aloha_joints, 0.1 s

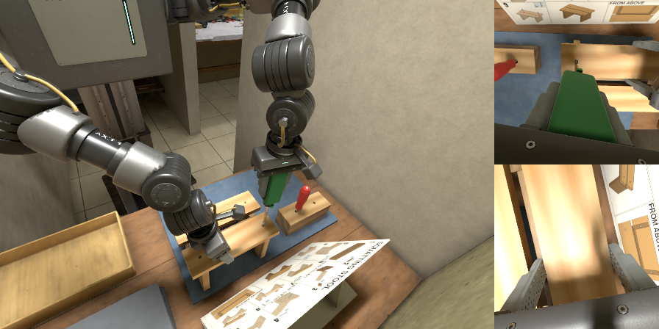R joints 82 -10 -124 49 -39 20 -105, 601 73 157, 3 34 -94, 100 -8 1, 74. L joints 105 16 -125 76 -63 21 -45, 613 204 316, 0 0 -100, -28 -96 0, 42. Torso joints 915. Base. Camera 850 -86 723, -56 48 -68, 58 81 9
[1.838, 0.278, -2.181, 1.332, -1.105, 0.374, -0.787, 0.38, 1.424, -0.170, -2.163, 0.853, -0.685, 0.347, -1.830, 0.68, 0.915, 0.000, 0.000, 0.000]

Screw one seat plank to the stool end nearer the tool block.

[1.820, 0.274, -2.189, 1.317, -1.091, 0.366, -0.800, 0.29, 1.416, -0.177, -2.168, 0.827, -0.679, 0.362, -1.837, 0.59, 0.914, 0.000, 0.000, 0.000]
